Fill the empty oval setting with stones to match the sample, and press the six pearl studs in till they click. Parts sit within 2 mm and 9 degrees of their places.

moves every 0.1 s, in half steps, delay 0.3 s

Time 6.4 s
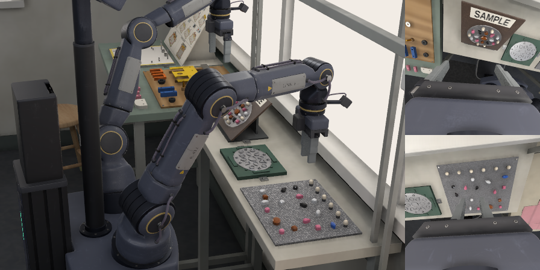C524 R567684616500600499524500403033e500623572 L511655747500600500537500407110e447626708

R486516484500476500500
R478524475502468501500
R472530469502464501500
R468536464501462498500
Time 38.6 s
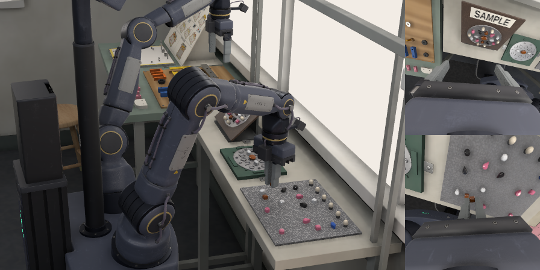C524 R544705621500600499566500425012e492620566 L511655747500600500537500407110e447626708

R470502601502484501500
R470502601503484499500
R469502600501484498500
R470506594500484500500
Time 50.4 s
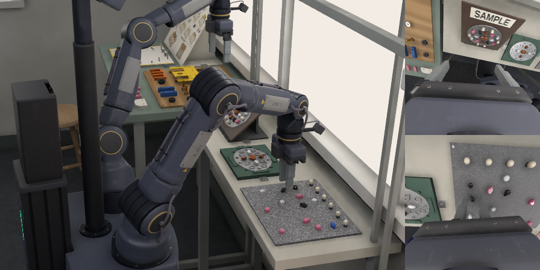C524 R556710632500600500538500407025e503624578 L511655747500600500537500407110e447626708

R497512501500494500500
R497524501500490500500
R498528499
R498522499
R498512499
hold
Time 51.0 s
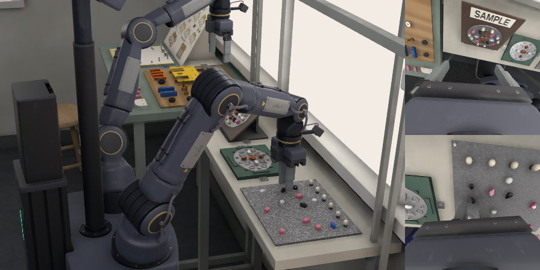C524 R556713632500600500542500409025e503625579 L511655747500600500537500407110e447626708

hold
R498500499500498500475
hold
R498500499500500500500
hold
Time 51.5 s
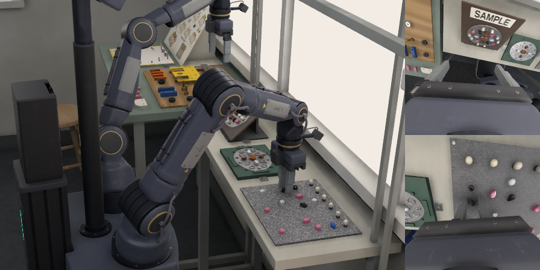C524 R556715632500600500542500409025e504625579 L511655747500600500537500407110e447626708

hold
hold
hold
hold
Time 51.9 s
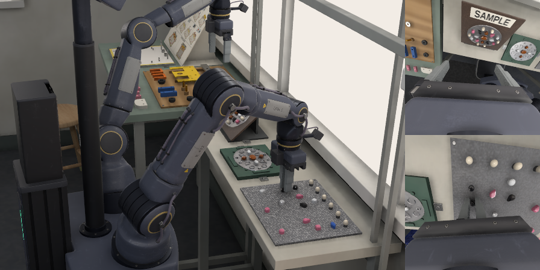C524 R556715632500600500542500409011e504625579 L511655747500600500537500407110e447626708

R497478498
R497456501
R492452516500494500500
R488466535500488500500
R483476558500482500500
R479484572500480500500
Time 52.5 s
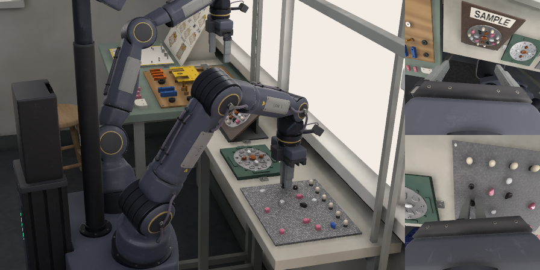C524 R556710632500600500542500409011e503624578 L511655747500600500537500407110e447626708

R476492584500480500500
R474500592500480500500
R471502597500480500500
R473502594501480498500
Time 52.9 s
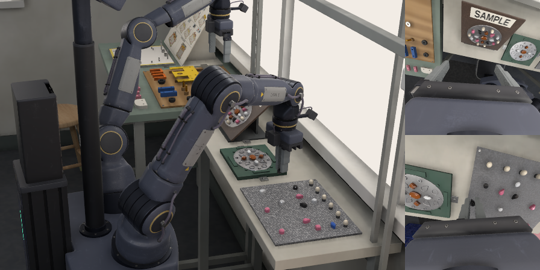C524 R553704643500600500552500415011e504625583 L511655747500600500537500407110e447626708

R473500594501478498500e524536571
R472502591501478498500
R474508585502480501500
R476514577502480501500
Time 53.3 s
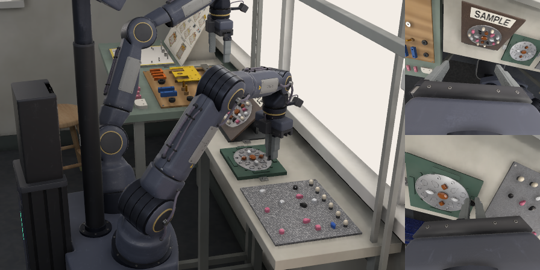C524 R547704665500600500566500425011e507630600 L511655747500600500537500407110e447626708

R483520558500482500500
R486526541501486498500
R492526521
R496524507
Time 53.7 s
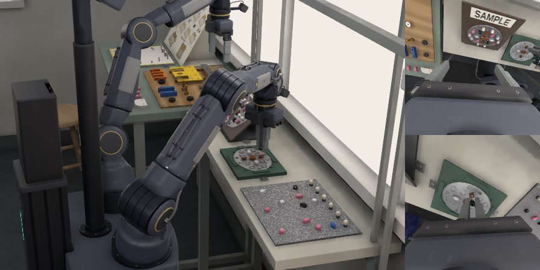C524 R543706681499600500575500434011e509635610 L511655747500600500537500407110e447626708

R499516497
hold
hold
hold
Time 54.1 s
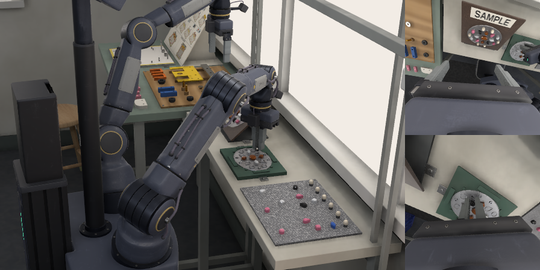C524 R541710687500600500579500439011e509638615 L511655747500600500537500407110e447626708

hold
hold
R498500496
hold
hold
R498502496
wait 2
R499504497
R499508497
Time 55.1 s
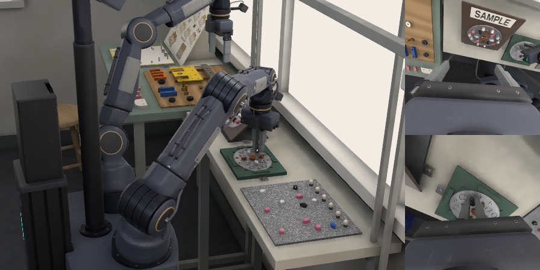C524 R541711687500600500579500439011e509638615 L511655747500600500537500407110e447626708

R499510497
R498510496
R498508496
hold
hold
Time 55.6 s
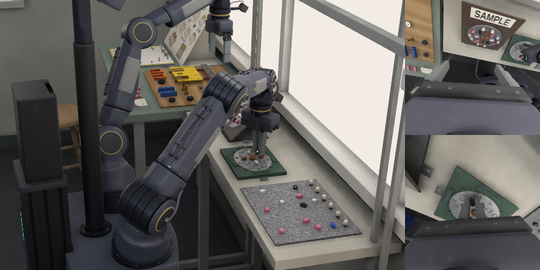C524 R542713687500600500579500439011e510639615 L511655747500600500537500407110e447626708

R499502497500500500510
R499502497500500500505
hold
hold
hold
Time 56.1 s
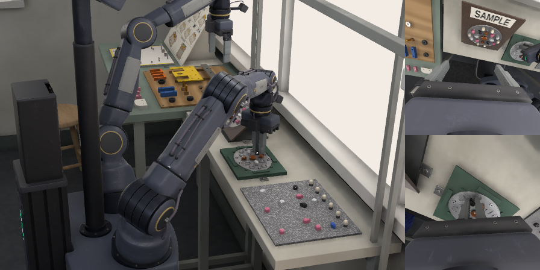C524 R542713687500600500579500439011e510639615 L511655747500600500537500407110e447626708

hold
R498490496
R498470496
R500458488500504500508
R507462474500512500500
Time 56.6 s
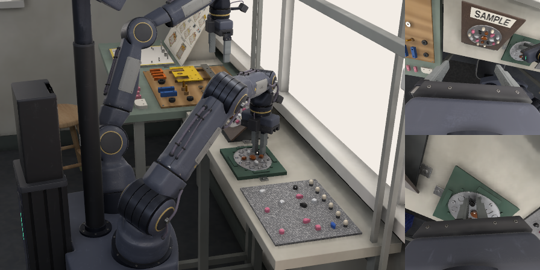C524 R542713687500600500579500439016e510639615 L511655747500600500537500407110e447626708

R516474451500522500500
R524484430500528500500
R528492416500530500500
R533500408500530500500
